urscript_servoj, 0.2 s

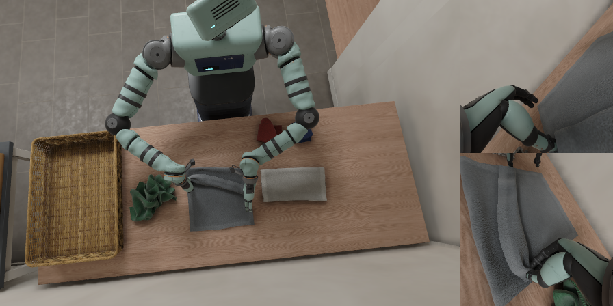R joints 69 55 -64 92 94 -85 58, 541 -200 32, -36 -12 -93, 88 28 -38, 3, tips 12 32 104, 16 47 104, 4 48 105. L joints 78 35 -81 83 32 -68 109, 658 60 38, 37 -2 -93, -93 6 -37, 70, tips 12 2 104, 18 -81 106, 3 -80 105. Torso joints 213. Base. Camera 659 -4 1186, -20 1 -98, 10 99 -1
servoj([1.2080, 0.9590, -1.1117, 1.5984, 1.6385, -1.4825, 1.0166]) # right
rq_move(245) # right
set_thumb([0.012, 0.032, 0.104]) # right
set_index([0.016, 0.047, 0.104]) # right
set_middle([0.004, 0.048, 0.105]) # right
servoj([1.3535, 0.6185, -1.4199, 1.4488, 0.5579, -1.1822, 1.9017]) # left
rq_move(32) # left
set_thumb([0.012, 0.002, 0.104]) # left
set_index([0.018, -0.081, 0.106]) # left
set_middle([0.003, -0.080, 0.105]) # left
set_torso([0.213])
set_base([0.000, 0.000, 0.0000])

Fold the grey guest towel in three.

rq_move(255) # right
set_thumb([0.015, 0.050, 0.096]) # right
set_index([0.016, 0.036, 0.100]) # right
set_middle([0.004, 0.043, 0.102]) # right
servoj([1.3538, 0.6235, -1.4232, 1.4523, 0.5528, -1.1664, 1.8925]) # left
rq_move(34) # left
set_index([0.018, -0.080, 0.106]) # left
set_base([0.000, 0.000, -0.0004])
